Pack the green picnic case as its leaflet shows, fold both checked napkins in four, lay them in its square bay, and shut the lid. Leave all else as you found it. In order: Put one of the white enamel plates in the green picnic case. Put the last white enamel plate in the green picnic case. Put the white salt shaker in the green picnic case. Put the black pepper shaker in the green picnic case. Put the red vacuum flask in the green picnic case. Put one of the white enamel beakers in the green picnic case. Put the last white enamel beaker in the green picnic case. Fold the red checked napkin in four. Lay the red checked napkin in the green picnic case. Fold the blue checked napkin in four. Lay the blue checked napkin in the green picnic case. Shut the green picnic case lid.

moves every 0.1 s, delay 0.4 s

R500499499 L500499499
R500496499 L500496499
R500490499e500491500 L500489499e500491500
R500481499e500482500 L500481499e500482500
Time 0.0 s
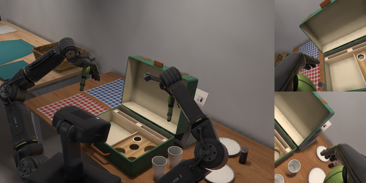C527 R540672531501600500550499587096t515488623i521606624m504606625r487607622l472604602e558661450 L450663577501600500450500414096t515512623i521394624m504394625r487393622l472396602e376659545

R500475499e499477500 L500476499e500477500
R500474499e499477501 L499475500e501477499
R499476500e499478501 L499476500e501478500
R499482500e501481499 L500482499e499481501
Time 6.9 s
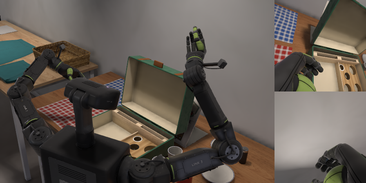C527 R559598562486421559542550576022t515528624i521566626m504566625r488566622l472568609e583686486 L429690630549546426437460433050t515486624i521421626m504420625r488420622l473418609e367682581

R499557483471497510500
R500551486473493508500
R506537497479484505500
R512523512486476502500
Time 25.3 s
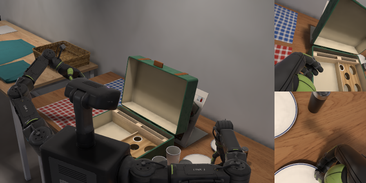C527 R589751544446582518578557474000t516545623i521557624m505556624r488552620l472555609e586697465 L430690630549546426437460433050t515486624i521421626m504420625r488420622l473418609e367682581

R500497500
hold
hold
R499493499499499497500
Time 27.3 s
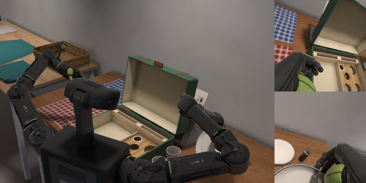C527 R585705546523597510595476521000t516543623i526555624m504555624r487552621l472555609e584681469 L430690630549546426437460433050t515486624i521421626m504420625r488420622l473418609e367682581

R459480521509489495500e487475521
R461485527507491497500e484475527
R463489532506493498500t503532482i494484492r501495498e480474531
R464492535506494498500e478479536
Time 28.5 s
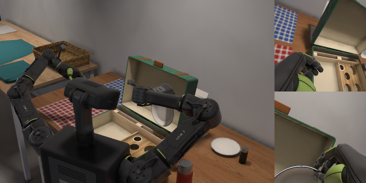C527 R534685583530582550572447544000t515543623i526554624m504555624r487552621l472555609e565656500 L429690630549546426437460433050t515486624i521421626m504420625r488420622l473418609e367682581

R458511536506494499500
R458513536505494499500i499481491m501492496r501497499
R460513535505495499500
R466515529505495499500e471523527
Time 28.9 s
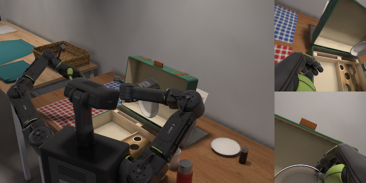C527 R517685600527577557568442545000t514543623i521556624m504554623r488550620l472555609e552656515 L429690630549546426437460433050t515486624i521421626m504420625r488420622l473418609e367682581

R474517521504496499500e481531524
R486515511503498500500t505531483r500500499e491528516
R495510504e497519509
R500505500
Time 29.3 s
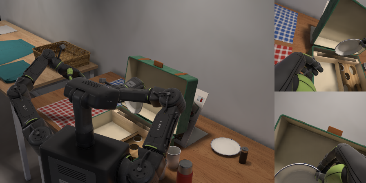C527 R499691616524572565563438546000t514543623i517556624m504554623r488549619l472555609e537660529 L429690630549546426437460433050t515486624i521421626m504420625r488420622l473418609e367682581

hold
hold
hold
hold
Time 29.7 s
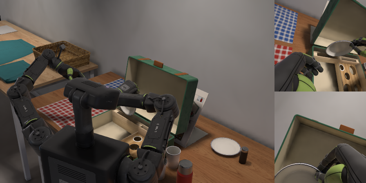C527 R494697621523571567562436546000t514543623i517556624m504554623r488549619l472555609e532671536 L430690630549546426437460433050t515486624i521421626m504420625r488420622l473418609e367682581

hold
R501498498
R502498497
hold
Rt504531483i503480490
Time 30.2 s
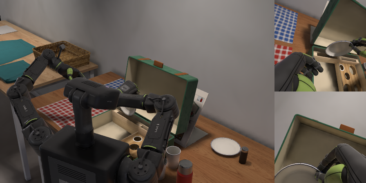C527 R494697621523570567562436546000t514543623i517556624m504554623r488549619l472555609e532672536 L429690630549546426437460433050t515486624i521421626m504420625r488420622l473418609e367682581

hold
hold
R500501500503499500500i500481491
R501504500506499500500
R501508501507499501500e501512504
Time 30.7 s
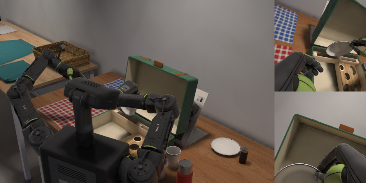C527 R494697621523570567562436546000t515543623i518556624m504554623r488549619l472555609e533671536 L429690630549546426437460433050t515486624i521421626m504420625r488420622l473418609e367682581

R501511501507499501500e503518505
R501513500e503521505
R500516498502500500500e502518504
R498520497t504530484i502480490e498517505
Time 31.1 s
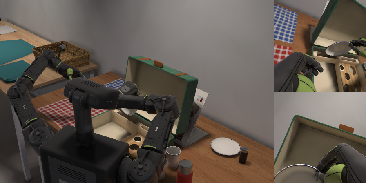C527 R494698622522568570561434544000t515543623i518556624m504554623r488550619l472555609e533672536 L429690630549546426437460433050t515486624i521421626m504420625r488420622l473418609e367682581

R497524496e498519505
R498526496e497520505
R500526497e498514503
R500521498e495508503
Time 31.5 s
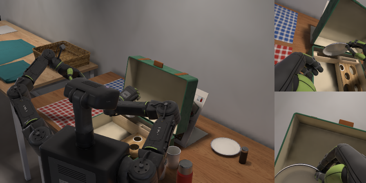C527 R494704622521563575561432540000t514543623i518556624m504554623r488550619l472555609e535680538 L430690630549546426437460433050t515486624i521421626m504420625r488420622l473418609e367682581

R500515498e496504502
R500507498
hold
hold
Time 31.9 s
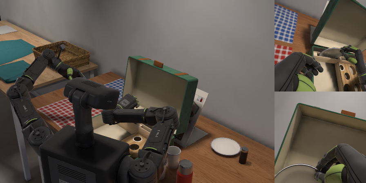C527 R493715622521563575561432540000t515543623i520556624m504554623r488550619l472555609e534687540 L429690630549546426437460433050t515486624i521421626m504420625r488420622l473418609e367682581

hold
R500499499
R500502499
R501504499
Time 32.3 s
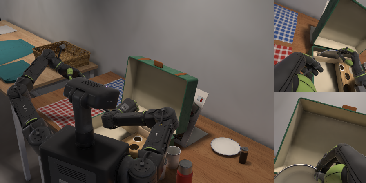C527 R493720621521563575561432540000t515543623i520556624m504554623r488550619l472555609e533688540 L429690630549546426437460433050t515486624i521421626m504420625r488420622l473418609e367681581

R501504499
R501504499
R500504498e497500501
R501504498e496497501
R501499499e500500500
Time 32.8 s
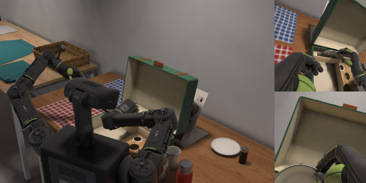C527 R493721621521563575561432540000t515543623i520556624m504554623r488550619l472555609e533689540 L429690630549546426437460433050t515486624i521421626m504420625r488420622l473418609e367682581

R500498499t502529485
hold
hold
hold
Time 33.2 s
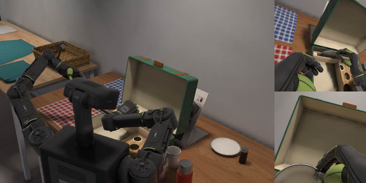C527 R493723621521563575561432540000t515544623i520556624m504555623r488550619l472555609e532689540 L429690630549546426437460433050t515486624i521421626m504420625r488420622l473418609e367682581

hold
Rt501521490i500485493m500494497r500499500
Rt500506498i500496499m500498500r500499500
R501499499t500499500i500501500m500501500r500501500l500501500
Rt500497500i500503500m500503500r500504500l500504500
Rt500494500i500505500m500506500r500508501l500507500
Rt500486500i500510500m500510501r500510501l500510500
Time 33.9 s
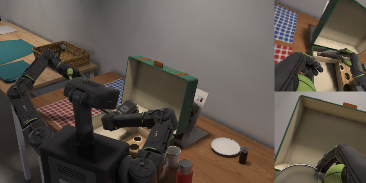C527 R493722621521563575561432540000t515544623i520556624m504554623r488550619l472555609e533689540 L429690630549546426437460433050t515486624i521421626m504420625r488420622l473418609e367681581

Rt500488500i501507500m500507501r499510502
Rt500493500i501502500m500503501r499508501l500505500
Ri501499501
Rm500500501
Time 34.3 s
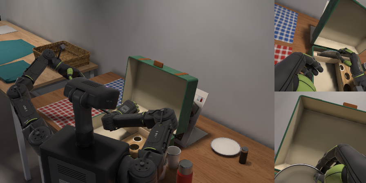C527 R493722621521563575561432540002t515541624i520559625m504557623r488552619l472558609e533689540 L429690630549546426437460433050t515486624i521421626m504420625r488420622l473418609e367681581

hold
Rt500500501
hold
R500497499m500501500
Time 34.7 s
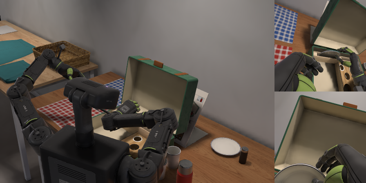C527 R493722621521563575561432540022t515529624i521566625m504565625r487564621l472567609e533689540 L429690630549546426437460433050t515486624i521421626m504420625r488420622l473418609e367681581

R500490499
R501481498e502497499
R504470494498503502500e503493498
R509461489496508504500e500482497
R516455481494516507500e496472496
R521455474491522509500e493465494
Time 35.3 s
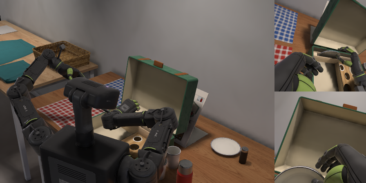C527 R493720622521563575561432540022t515528625i521566626m504566626r487565621l472568609e533688540 L429690630549546426437460433050t515486624i521421626m504420625r488420622l473418609e367681581

R525457469489526511500e490455489
R529459466488528512500e486444482
R533463465489529513500e486441475
R537471466491529514500e490449473
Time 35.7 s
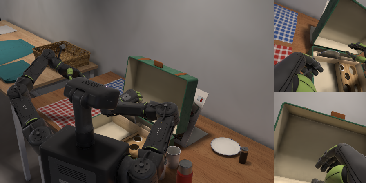C527 R498704615527570566573440534022t515528625i521566626m504566626r487566621l472568609e534681538 L430690630549546426437460433050t515486624i521421626m504420625r488420622l473418609e367681581

R544483467495529516500e502464475
R549496470498527516500e514478477
R553506472500526516500e519483477
R555510472501526516500e519484474
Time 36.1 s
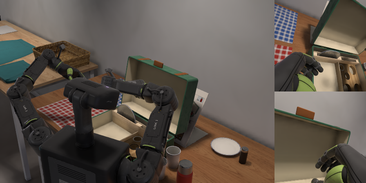C527 R511689601535584541591459508022t515528625i521566626m504566626r487566621l472568609e530659531 L429690630549546426437460433050t515486624i521421626m504420625r488420622l473418609e367682581

R555510471501526516500e524491476
R555510470502526517500e527497478
R555511471502526517500e530502479
R555512472502526516500e532509481
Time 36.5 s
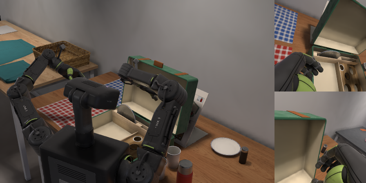C527 R529688589528592528595479476022t515528625i521566626m504566626r487566621l472568609e535647520 L430690630549546426437460433050t515486624i521421626m504420625r488420622l473418609e367681581

R554515474502525515500
R553520477504525514500
R550527483507524512500
R547535489509523509500
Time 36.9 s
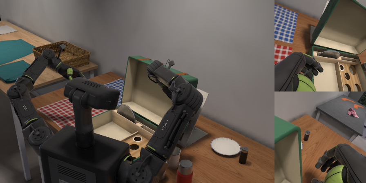C527 R555694576512597523578505437022t515528625i521566626m504566626r487566621l472568609e547645509 L429690630549546426437460433050t515486624i521421626m504420625r488420622l473418609e367682581

R544540494511523507500
R543542496512523507500
R543543496512523506500
R543543496512522506500
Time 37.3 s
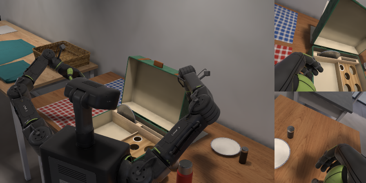C527 R576704568501596529547525415022t515528625i521566626m504566626r487566621l472568609e562653501 L430690630549546426437460433050t515486624i521421626m504420625r488420622l473418609e367682581

R541544497512522506500
R538543498512520506500
R530540498509516504500e512532495
R520535498506511503500
